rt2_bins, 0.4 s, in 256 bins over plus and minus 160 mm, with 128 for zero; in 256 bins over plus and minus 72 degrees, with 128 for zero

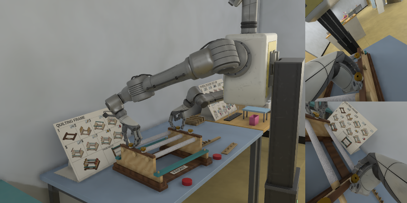R 514 -298 179, -1 -1 -100, 98 21 -1, 31, tips 14 25 134, 26 72 135, 7 73 135, -11 46 61. L 617 64 182, 0 1 -100, 100 4 0, 31, tips 15 -27 135, 26 -74 135, 7 -74 135, -11 -45 64. Base. Camera -211 1291 739, 48 -85 -22, -87 -49 -3

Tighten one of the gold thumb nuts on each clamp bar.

0 128 128 128 128 128 202 180 128 130 128 127 128 128 128 128 128 128 128 132 128 129 129 128 128 201 179 128 128 128 128 128 128 128 128 128 128 128 131 128 128 128
